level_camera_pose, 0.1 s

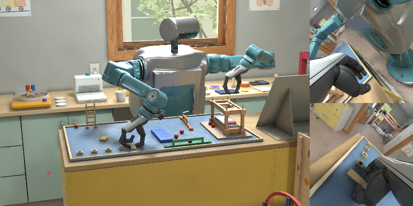R -99 586 1641, -1 100 0, -98 -1 -19, 8, tips 17 29 107, 18 62 108, 6 43 74. L 386 470 2145, 0 100 0, 99 0 17, 22, tips 15 -28 124, 23 -65 125, 6 -65 125. Base. Camera 591, 0 24 97, 100 1 0
R475647660499600500402499481008t500500500i500500500m500500500 L597617786500600500599500517022t500500500i500500500m500500500 B500500500

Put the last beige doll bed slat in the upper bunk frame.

R476647660500600500402499481007t500501498i501497498m500500499 Li500501501
